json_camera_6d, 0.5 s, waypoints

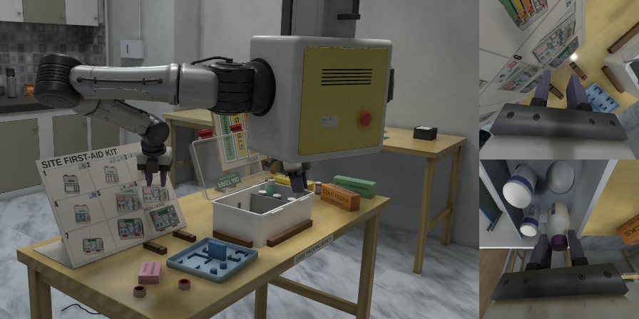R 200 92 1659, 21 97 12, 38 -20 90, 31. L -246 61 1482, -2 84 55, 100 4 -2, 30. Base. Camera 588, 3 -97 -23
{"right": {"position": [0.200, 0.092, 1.659], "rotation": [-0.900, 0.141, 0.413, 0.383, -0.198, 0.902], "gripper": 0.031}, "left": {"position": [-0.246, 0.061, 1.482], "rotation": [0.035, -0.546, 0.837, 0.999, 0.040, -0.016], "gripper": 0.030}, "base": [0.000, 0.000, 0.000]}

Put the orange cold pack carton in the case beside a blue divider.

{"right": {"position": [0.224, 0.056, 1.676], "rotation": [-0.874, 0.098, 0.476, 0.452, -0.201, 0.869], "gripper": 0.031}, "left": {"position": [-0.246, 0.060, 1.482], "rotation": [0.035, -0.547, 0.837, 0.999, 0.040, -0.016], "gripper": 0.030}, "base": [0.000, 0.000, 0.000]}
